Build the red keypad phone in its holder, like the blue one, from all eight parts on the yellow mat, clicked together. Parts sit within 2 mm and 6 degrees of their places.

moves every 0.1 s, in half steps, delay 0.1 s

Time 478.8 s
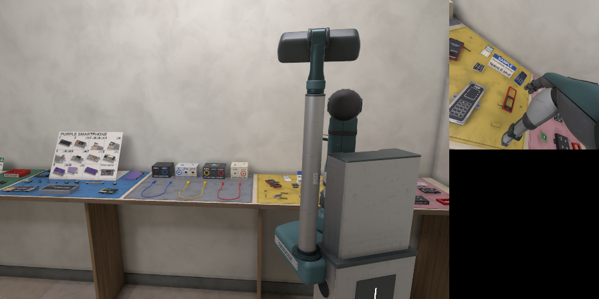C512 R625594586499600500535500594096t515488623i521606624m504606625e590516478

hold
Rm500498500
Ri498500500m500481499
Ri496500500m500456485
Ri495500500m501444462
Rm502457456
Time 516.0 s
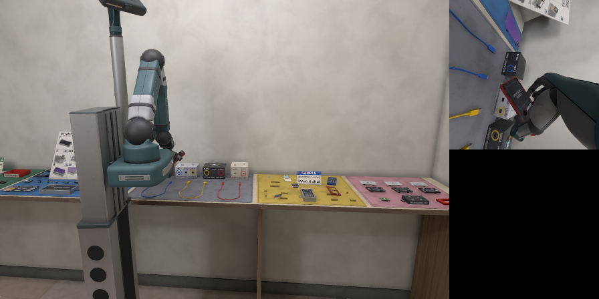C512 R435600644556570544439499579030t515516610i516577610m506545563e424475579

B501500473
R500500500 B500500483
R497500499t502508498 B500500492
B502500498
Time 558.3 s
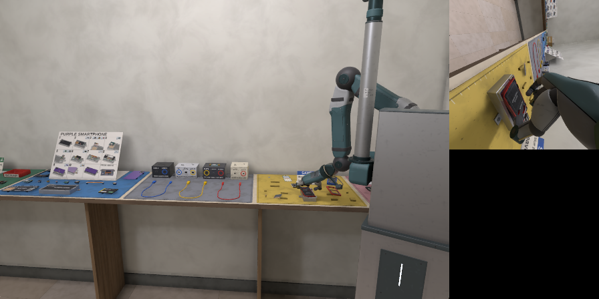C512 R600626596504579561401496511034t515513609i515581611m507544574e627495563

R502480523
R502486519
R501490512501502498500
R502496505
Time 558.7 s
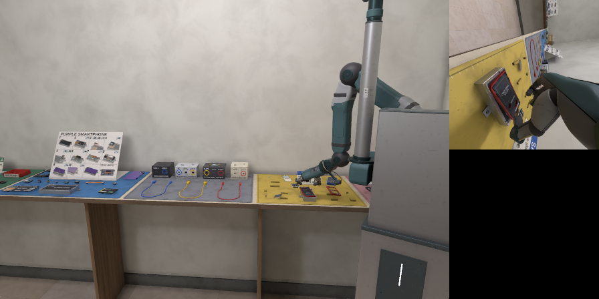C512 R600623600506578562401498512034t515514609i515581611m507544574e630492563

R502500501500500500500
hold
hold
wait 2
R506486507497506503500t500501499i500499498
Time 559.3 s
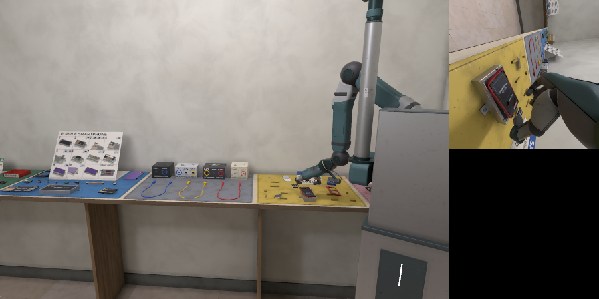C512 R600622601506578563401498513034t515514609i515581611m507544574e630491563

R511472514493512506500
R519456520491518509500
R524446524488522512500
R527438528485526513500
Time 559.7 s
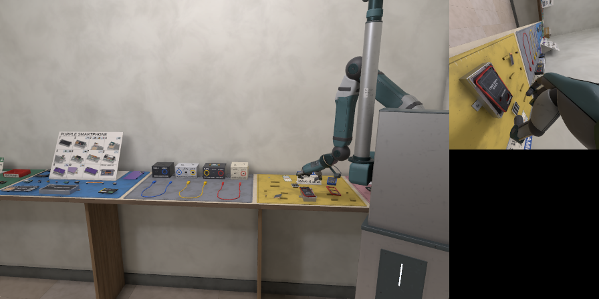C512 R602617603508580559402495520032t515514608i515580609m507544574e634486561

R529438529485526513500
R527442528488524512500
R524450524490522511500
R520462518491518509500
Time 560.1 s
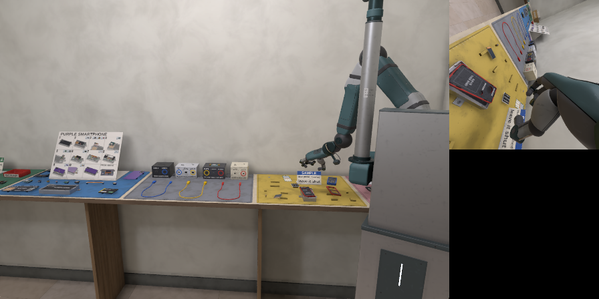C512 R608604609510587548409488540032t515514608i516580609m507544574e645476555

R516472514495514506500
R509484509t501500500
R505494504
R502500501500500500500
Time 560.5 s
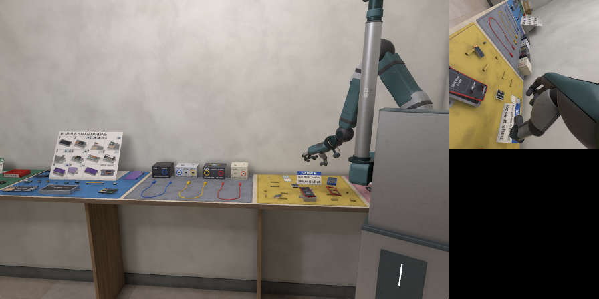C512 R610599611510589544413486547032t515514608i516580609m507544574e650472552

hold
hold
B500500495
B500500487
B500500476
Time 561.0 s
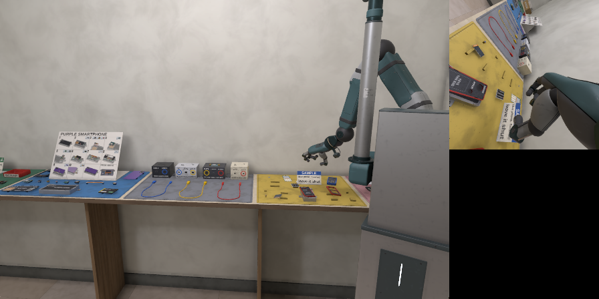C512 R611599611510589544413486548032t516514608i516580609m507544574e650472552

R502500501 B500500467
B500500457
R502500501 B500500449
B500500441
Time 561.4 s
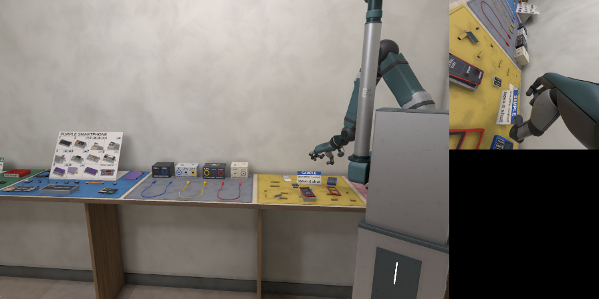C512 R623599616515589543419486556032t516514608i516580609m507544574e655472553

B500500434
R502498501 B500500428
B500500423
R502500498500500500500 B500500420
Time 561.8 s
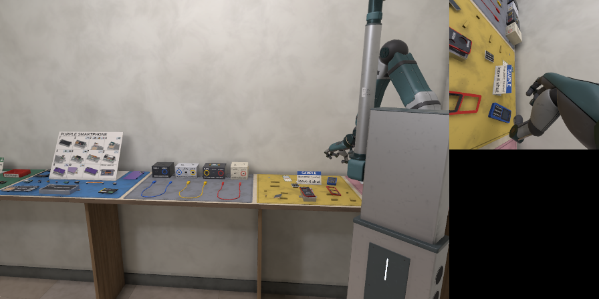C512 R643599622522589540429486569032t516514608i516580609m507544574e664472555

R502500498 B500500416
B500500415
B500500414
B500500415
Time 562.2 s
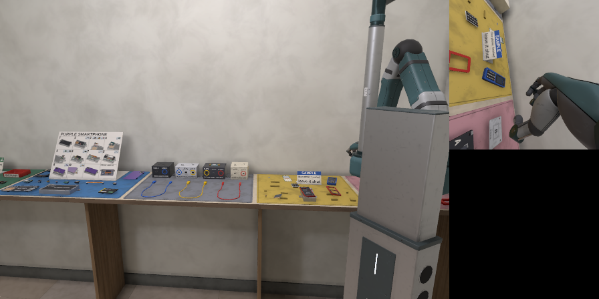C512 R672599625530589534447486584032t516514608i516580609m507544574e677472554

B500500416
B500500419
B500500424
R500500500 B500500429
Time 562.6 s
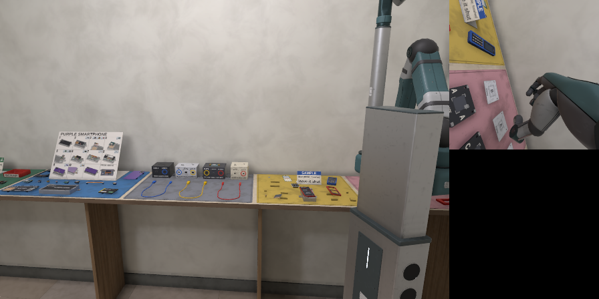C512 R701599620538589526469486594032t516514608i516580609m507544574e689472550

B500500435
B500500442
B500500450
B500500459
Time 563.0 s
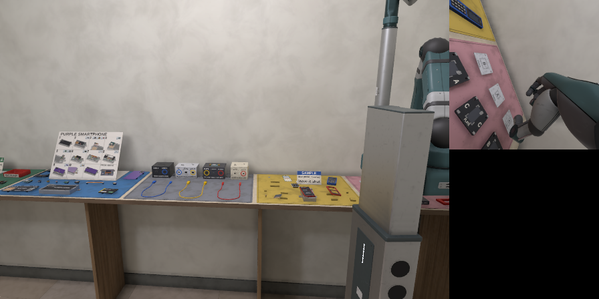C512 R723599612542589518487486598032t516514608i516580609m507544574e698472545

B500500468
R498500501 B500500477
B500500487
B499500495
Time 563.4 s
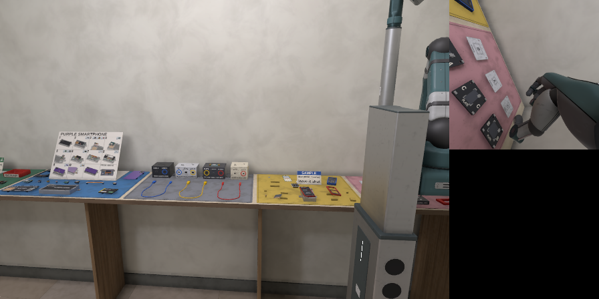C512 R734599606543589514497486599032t516514608i516580609m507544574e702472542

B495500500
B489500501
B482500501
B476500500
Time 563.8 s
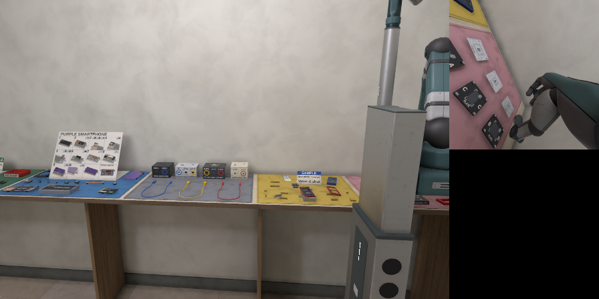C512 R733599606543589513498486599032t516514608i516580609m507544574e701472542

B469500500
B463500500
B458500500
B453500500
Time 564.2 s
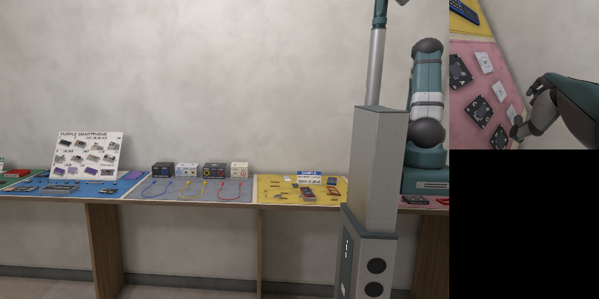C512 R718599607543589514498486599032t516514608i516580609m507544574e689472543

B448500500
B443500500
B438500500
B434500500
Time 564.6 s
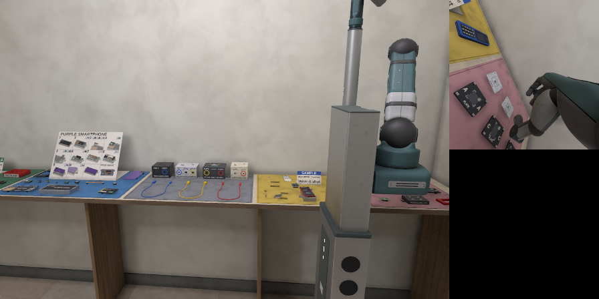C512 R700599609543589514498486599032t516514608i516580609m507544574e668472546

B431500500
B429500500
B426500500
B424500500
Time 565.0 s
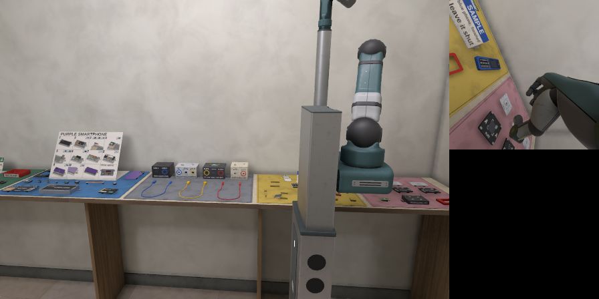C512 R668599613543589514498486599032t516514608i516580609m507544574e640472549

B423500500
B422500500
B422500500
B423500500
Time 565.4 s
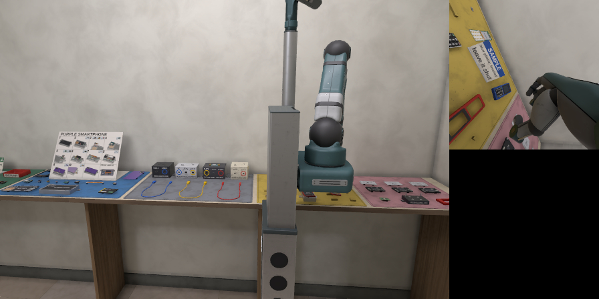C512 R636599617543589513498486599032t516514608i516580609m507544574e609472552

B424500500
B425500500
B427500500
B430500500
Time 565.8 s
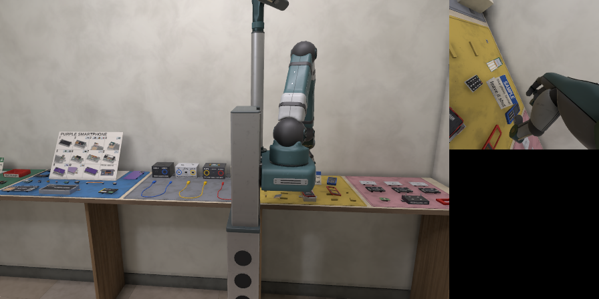C512 R605599620543589513498486599032t516514608i516580609m507544574e577472556

B433500500
B436500500
B440500500
B444500500
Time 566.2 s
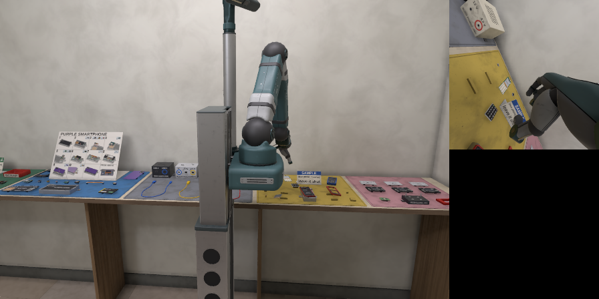C512 R578599623543589513498486599032t516514608i516580609m507544574e549472559

B449500500
B454500500
R500500500 B460500500
B466500500
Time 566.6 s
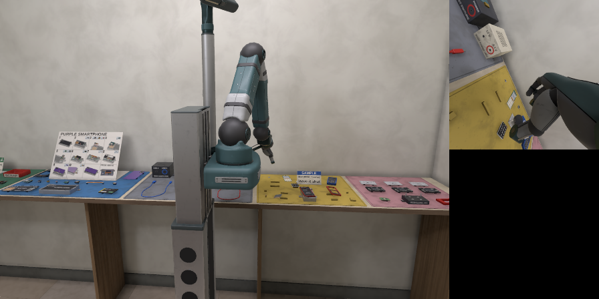C512 R558599625543589513498486599032t516514608i516580609m507544574e528472561

B472500500
B478500500
B485500500
B491500500
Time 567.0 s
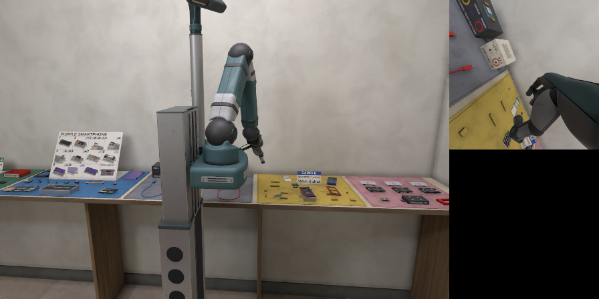C512 R547599627543589514498486599032t516514608i516580609m507544574e516472563

hold
hold
hold
E504500
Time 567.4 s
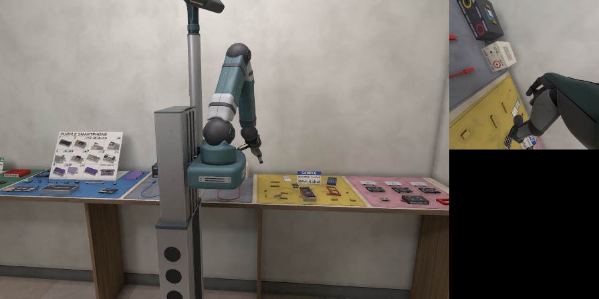C512 R545599627543589514498486599032t516514608i516580609m507544574e514472563

E520501
E547503
E580505
E612506
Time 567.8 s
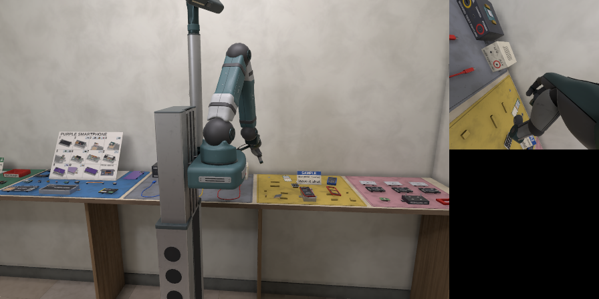C512 R545599627543589514498486599032t516514608i516580609m507544574e514472563

E638508
E655509
E664509
E662509
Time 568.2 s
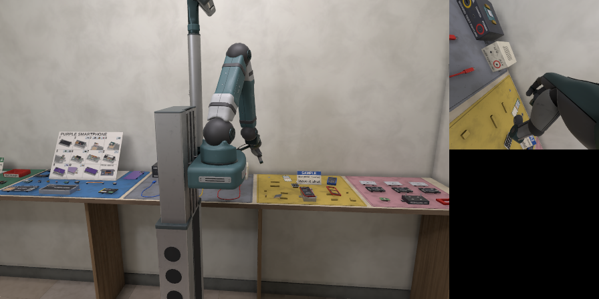C512 R545599627543589514498486599032t516514608i516580609m507544574e514472563

E651508
E630507
E602506
E567504
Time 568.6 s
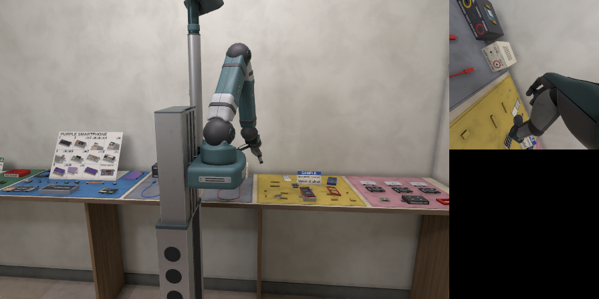C512 R545599627543589514498486599032t516514608i516580609m507544574e514472563

hold
hold
hold
hold
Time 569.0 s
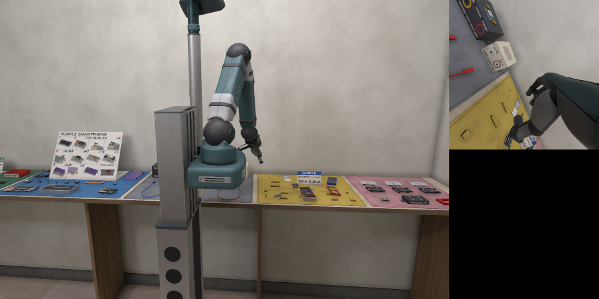C512 R545599627543589514498486599032t516514608i516580609m507544574e514472563

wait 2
R501500499
R511504498501506504500
R523508496504514510500
R536510492506522516500
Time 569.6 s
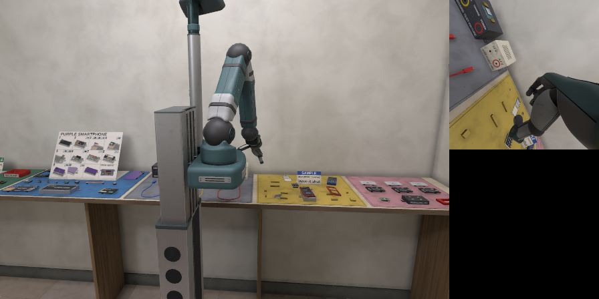C512 R547599626542590513501486599032t516514608i516580609m507544574e514472563

R544512490508528517500
R550516487509530519500
R552518486509532519500
R553516484510532520500
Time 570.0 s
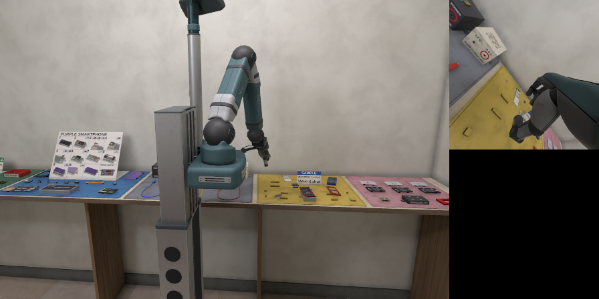C512 R555603624533594510522482596032t516514608i516580609m507544574e519474564

R553516482510534520500
R554516479510534520500
R554518479510532518500
R552518477510532518500
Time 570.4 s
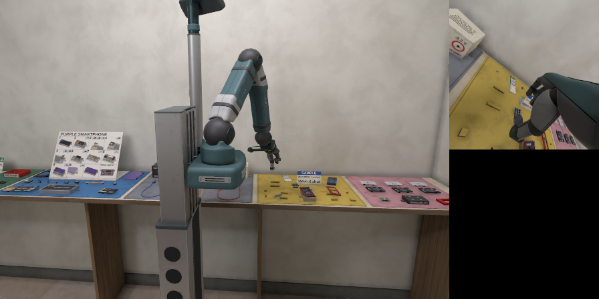C512 R565606621521597511547480586032t516514608i516580609m507544574e525477565

R552518477510532518500
R552516474513534518500
R552516472512534516500
R551516470512534516500
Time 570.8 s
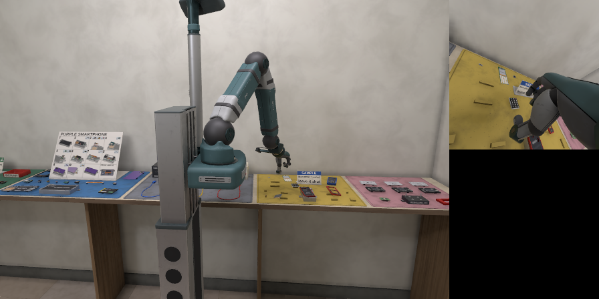C512 R575610617511598516568481571032t516514608i516580609m507544574e532480564

R551518470512532516500
R550518469513532515500
R551518467513534515500
R549518464515534516500
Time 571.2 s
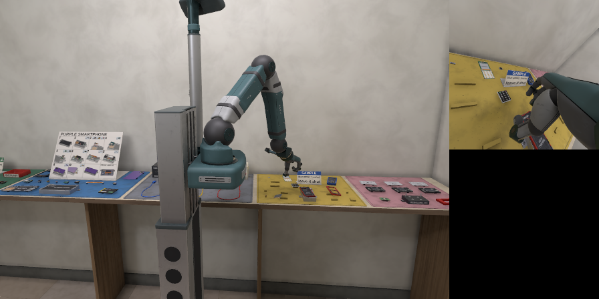C512 R584613612505598522583484554032t516514608i516580609m507544574e538484563

R549518464515534514500
R547518463515534514500
R547518463515534514500
R544518463515532514500
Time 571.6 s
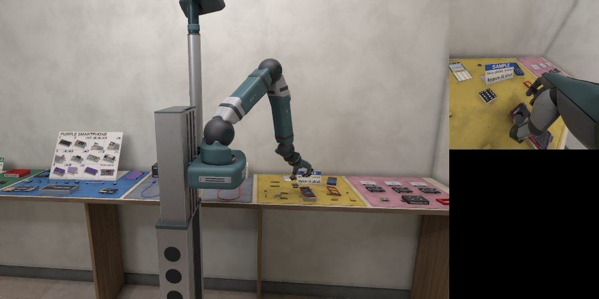C512 R594617605500594533596490528032t516514608i516580609m507544574e545487560

R542518463514530512500
R534514466512526511500
R528512472510522508500
R521508478507514505500
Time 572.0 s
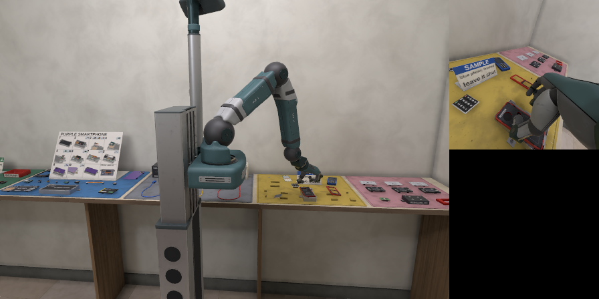C512 R601620599500591541600496509032t516514608i516580609m507544574e550491557

R515506484504510504500
hold
hold
hold
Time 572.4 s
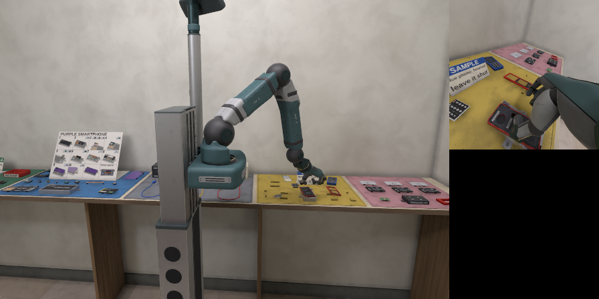C512 R604621596500590544600500501032t516514608i516580609m507544574e552492556

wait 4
R489512499503500500500
R478524496
R473532497503502500500
R476534497504502502500
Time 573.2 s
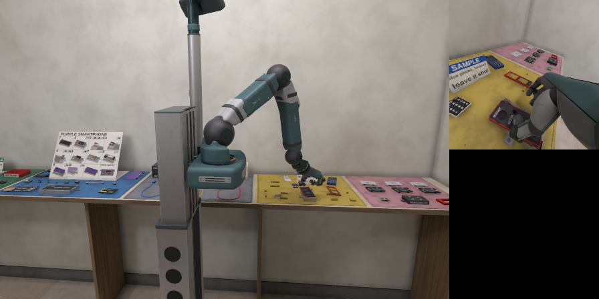C512 R602624596500589545600499501032t516514608i516580609m507544574e553494557

R483532499
R492526500
R497518500
R497514500
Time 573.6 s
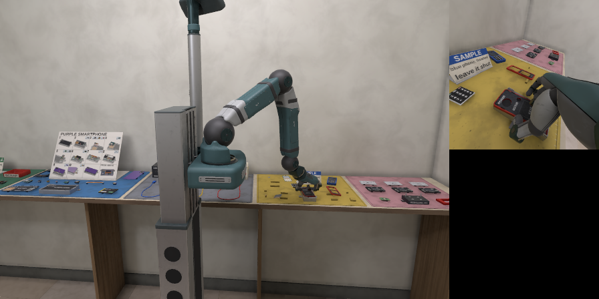C512 R599630596500589547600500500032t516514608i516580609m507544574e556499559

hold
hold
hold
Rt501505498i501495499
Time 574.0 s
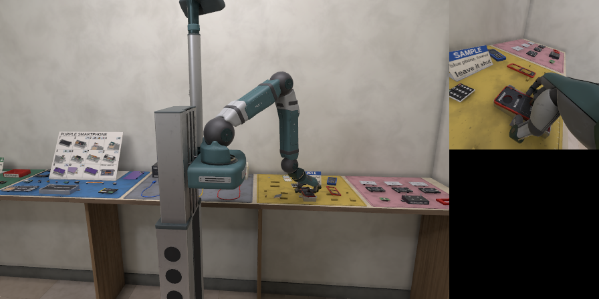C512 R598632596500589547600500500032t516514608i516580609m507544574e556500560

hold
Ri501495499
Rt499500501i500499500
Rt499503500i500495499m500500497
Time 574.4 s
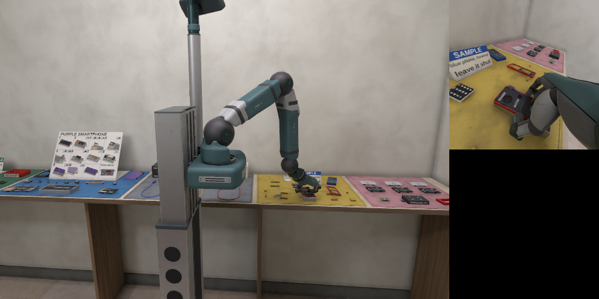C512 R598632596500589547600500500028t517517607i516577608m507544574e556500560

Rt500507500i501492498
Rt500508499m500500497
Rt501511497i502490497m500500497
R500502500m500500497
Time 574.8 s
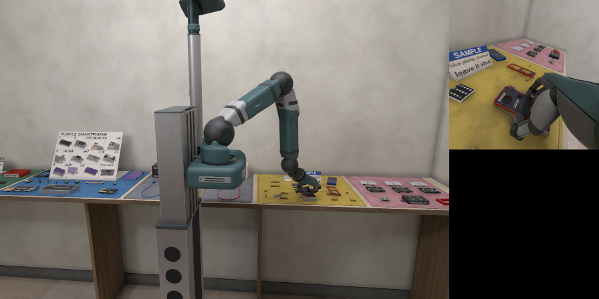C512 R598632596500589547600500500027t516518608i516576608m507544571e556500560

Rm500500497
Ri501490497m500500497
R501496499m500500497
R500488500
